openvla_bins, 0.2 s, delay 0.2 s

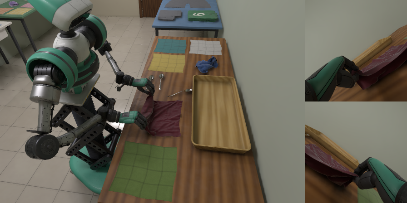R -49 123 1109, 65 59 48, 76 -46 -46, 0, tips 14 46 122, 20 54 125, 4 53 124, -13 50 122, -28 52 109. L -11 -47 1299, 63 67 39, -74 35 58, 0, tips 15 -48 120, 23 -58 125, 4 -55 124, -13 -52 122, -27 -54 109. Base. Camera 1680, -3 -75 -66

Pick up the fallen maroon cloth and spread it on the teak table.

120 133 134 129 123 133 0 128 128 128 128 128 128 128 128 128 128 128 128 128 128 128 120 133 134 131 122 134 0 128 128 128 128 128 128 128 128 128 128 128 128 128 128 128 128 128 128
